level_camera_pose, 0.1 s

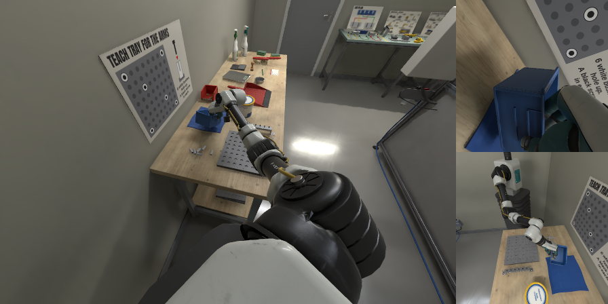R -65 547 708, 2 92 39, -97 -8 23, 0, tips 15 41 124, 20 54 125, 2 50 125, -13 48 122, -28 49 110. Base. Head -43 50. Camera 1542, 0 77 64, 100 0 0
R484637427502592539403492523000t500500500i500500500m500500500r500500500l500500500 B500500500 E500500

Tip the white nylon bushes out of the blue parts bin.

R486638432510584553402498521000t495530484i499478488m504488492r501497498
